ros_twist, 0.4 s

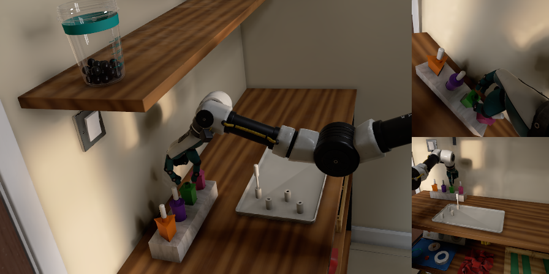R 710 -282 131, 1 0 -100, 99 16 1, 27, tips 15 26 124, 24 67 125, 6 69 125, -10 40 66, -22 39 59. Base. Camera 330 637 758, 28 -84 -46, -96 -25 -14

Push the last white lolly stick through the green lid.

twist: {linear: {x: -0.151, y: -0.084, z: 0.026}, angular: {x: 0.01, y: 0.02, z: -0.51}}
gripper: {position: 0.024}
thumb: {thumb_x: 0.000, thumb_y: -0.001, thumb_z: 0.001}
index: {index_x: 0.000, index_y: -0.001, index_z: 0.001}
middle: {middle_x: 0.000, middle_y: -0.001, middle_z: 0.001}
ring: {ring_x: 0.000, ring_y: 0.000, ring_z: 0.000}
little: {little_x: 0.000, little_y: -0.003, little_z: -0.003}
cmd_vel: {linear: {x: 0.000, y: 0.000}, angular: {z: 0.000}}
